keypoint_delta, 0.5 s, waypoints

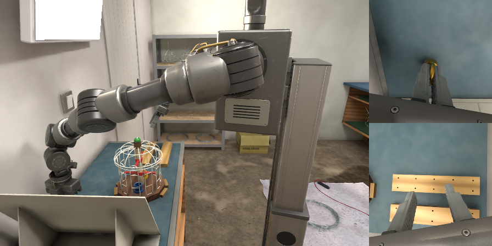R -180 431 1184, -47 87 -10, -20 0 98, 44. L -433 579 696, 0 100 0, 96 0 -27, 5. Base. Camera 1451, 0 34 94, 100 1 0

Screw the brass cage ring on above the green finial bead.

R500500500501499499501499499 L596345573495501505504501497 B500500500
